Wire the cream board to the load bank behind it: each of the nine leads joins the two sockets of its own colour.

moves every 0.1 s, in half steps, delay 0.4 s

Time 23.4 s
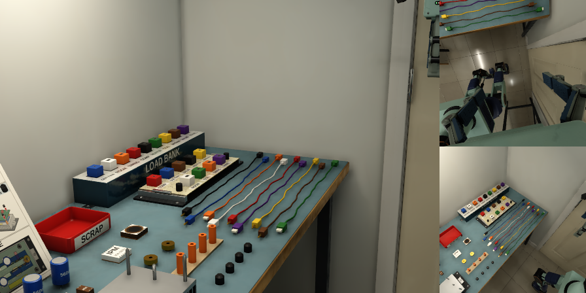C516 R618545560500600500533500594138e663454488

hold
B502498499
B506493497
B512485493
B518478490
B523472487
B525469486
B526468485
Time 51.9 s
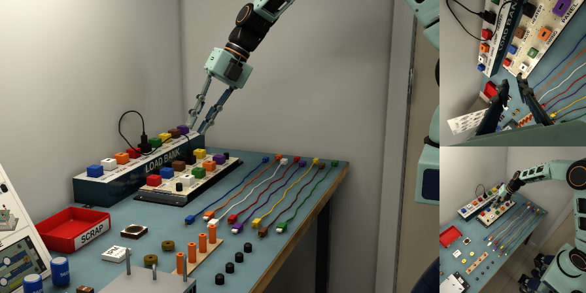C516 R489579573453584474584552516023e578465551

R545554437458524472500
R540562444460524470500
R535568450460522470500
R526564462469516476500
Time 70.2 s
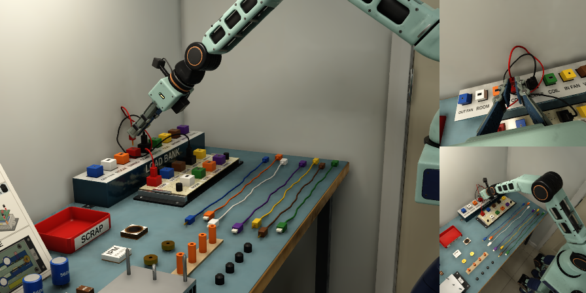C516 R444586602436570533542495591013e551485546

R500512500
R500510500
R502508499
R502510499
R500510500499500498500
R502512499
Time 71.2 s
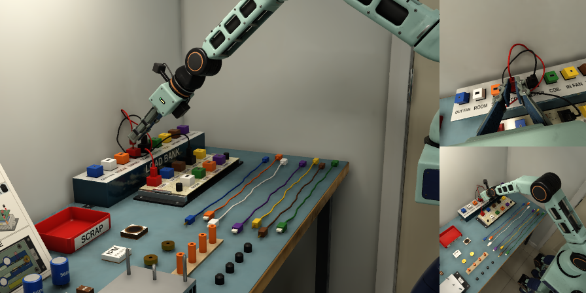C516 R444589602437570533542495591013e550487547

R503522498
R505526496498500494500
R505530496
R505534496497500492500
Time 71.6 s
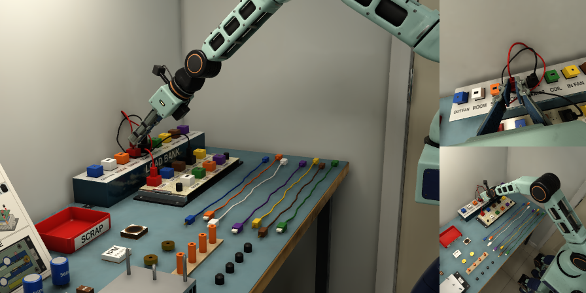C516 R444590602437570533542496591013e550488547

R506536498
R506536498
R508540497497500492500
R508544497495500491500
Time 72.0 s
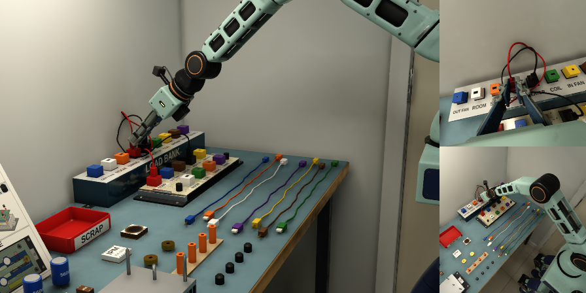C516 R444592602437570533542495591013e549489547

R508550497494500489500
R497506502500500500500
hold
hold
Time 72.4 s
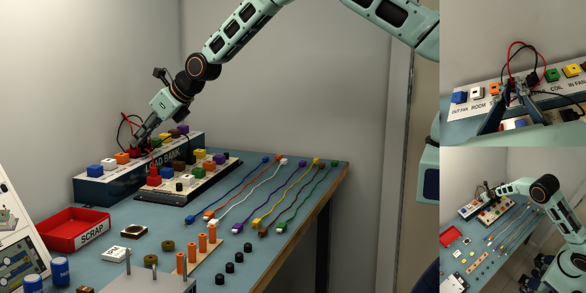C516 R444592602437570533542496591012e549489547

hold
hold
hold
R494500502
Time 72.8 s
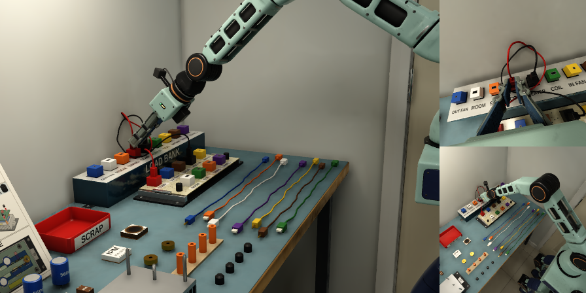C516 R444592602437570533542496591013e550489548

R494496502501500502500
R494496502502500503500
hold
hold
R500500500500500500500
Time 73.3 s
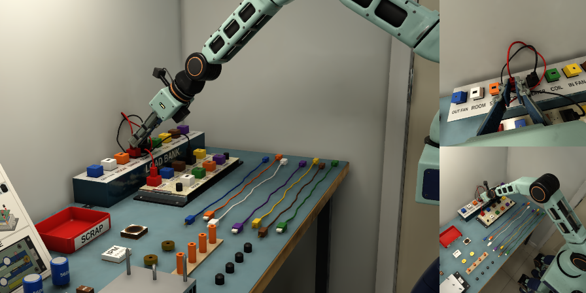C516 R444592602437571532542496591013e550489547

hold
hold
hold
R500500500500500500510
hold
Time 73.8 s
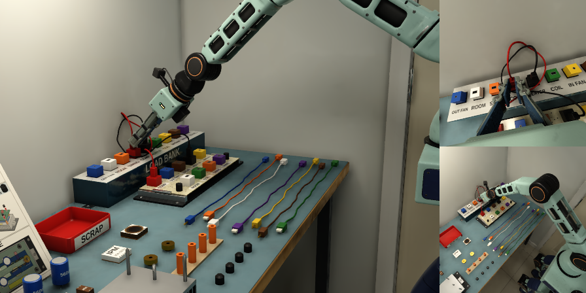C516 R444592602437570533542496591013e550488547

hold
hold
R502494499
R511474494501500502500
R521452489495502504500
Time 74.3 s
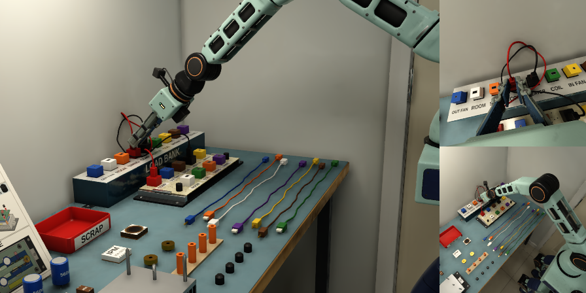C516 R444592602437570533542496591023e550489547

R533434480480510503500
R537430476463516501500
R536436468453520498500
R535452460449522496500
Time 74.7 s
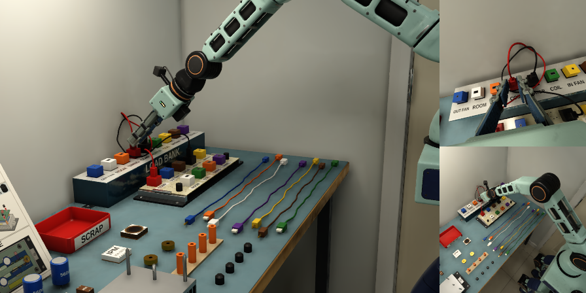C516 R446586601436570533543497590023e553484546

R537476446448524495500
R542498440448526495500
R542510440450526493500
R542514440450526491500
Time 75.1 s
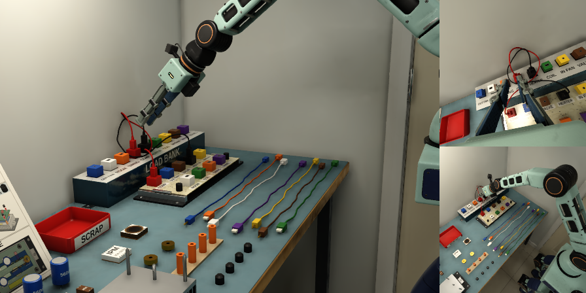C516 R453574595439577521554520582023e563473547

R542518440450526488500
R542522440451526485500
R541526441452526484500
R539528442454526483500
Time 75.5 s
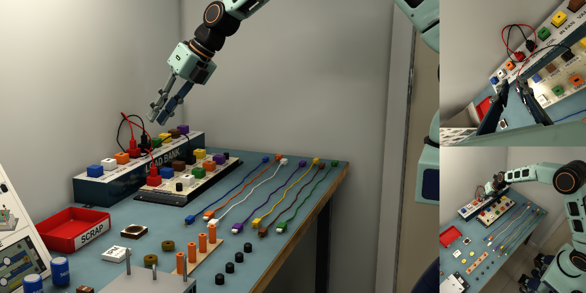C516 R463574581446584499571546553023e568470547

R539532445455526481500
R539538445454526480500
R534542449455526477500
R532550450455526474500
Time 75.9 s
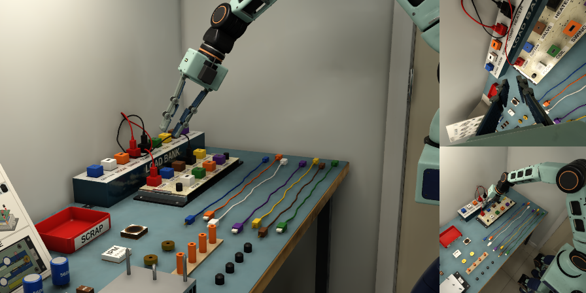C516 R471578570452586481582551524023e569470548

R529554452459524473500
R526558458459524473500
R521560461461522472500
R517560469465518474500
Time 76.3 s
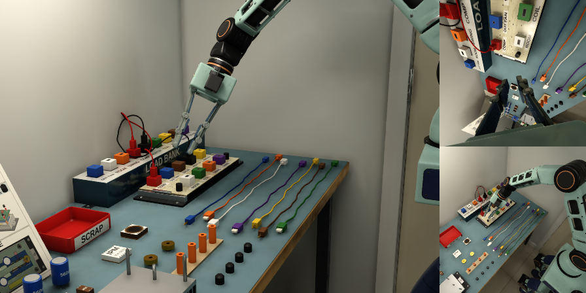C516 R479587558460583461591539489023e566474553

R513556475473514478500
R511548481482512483500
R506530488491506492500
R502516493
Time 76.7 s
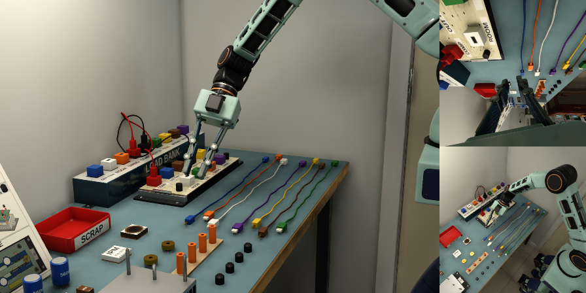C516 R484599549468576443593513465023e559485559

R500506497500500500500
hold
hold
hold
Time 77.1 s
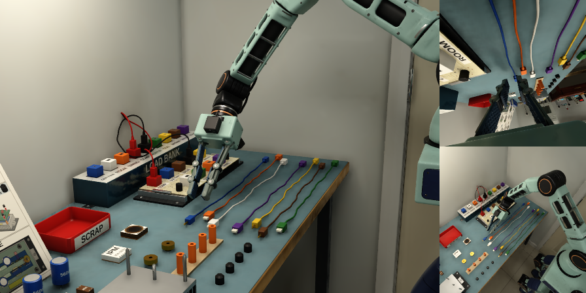C516 R486608545471572436591499458023e556491561

hold
R497502492
R494502482
R490506470498502501500
R486510463
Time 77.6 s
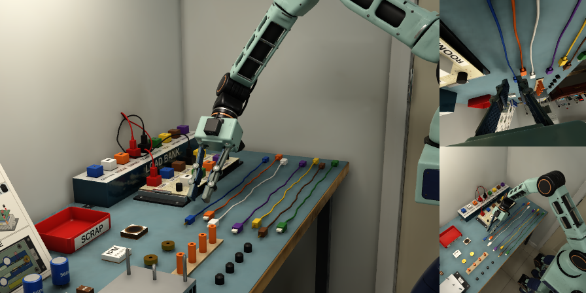C516 R486609545471572437591499458023e556491561

R485520461
R485526464498500501500
R488526474
R495520486
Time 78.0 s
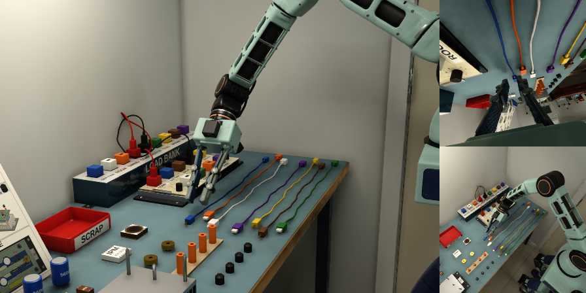C516 R484610540470571436590499457023e555492560

R498512494
hold
hold
R500504497502500499490
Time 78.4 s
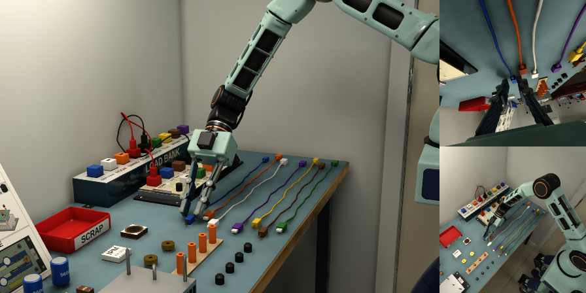C516 R482615533470571436590499457023e552495559

R500504497502500499490
R500504497499500498490
R502504499499500498486
hold
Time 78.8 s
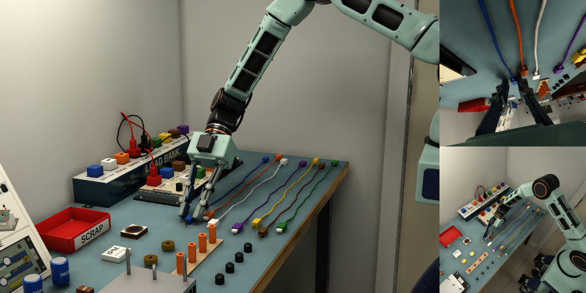C516 R481615533470571436590500457021e552495559

hold
hold
hold
R498484507504498502500
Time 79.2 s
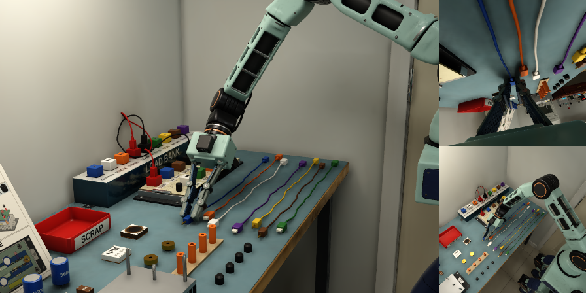C516 R481615533470571436590499457013e552495559

R492462516509494508500
R487440523521488517500
R485430527530482522500
R481422527535478526500
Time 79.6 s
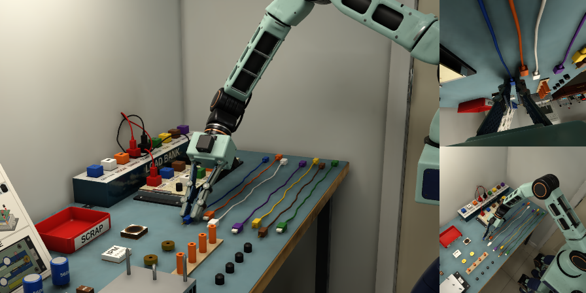C516 R481614533470571437591500458013e552494559

R479422531539476528500
R480424533541476527500
R478424534541476527500
R476426538541474524500
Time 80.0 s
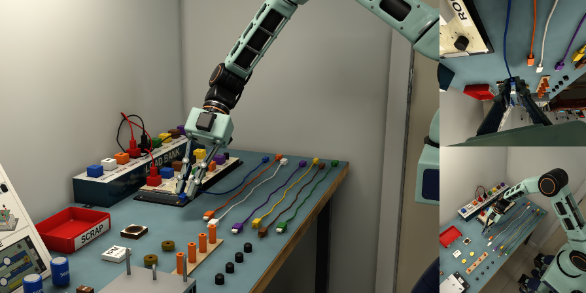C516 R478599539465578448593523471013e559481553

R474428542543474523500
R473436546543474520500
R471442555545474519500
R474456565546474517500
